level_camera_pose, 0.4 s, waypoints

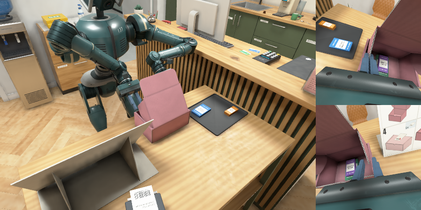R -80 590 728, 48 57 -67, -82 2 -57, 22. L 90 589 842, 51 59 -62, -75 -4 -66, 2. Base. Camera 728, 1 62 78, 100 -2 0
R480647432548557433418502443022 L522647460551559438425496434002 B500500500

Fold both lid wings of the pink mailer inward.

R476644437548560436417507444039 L522647460552559437425496435000
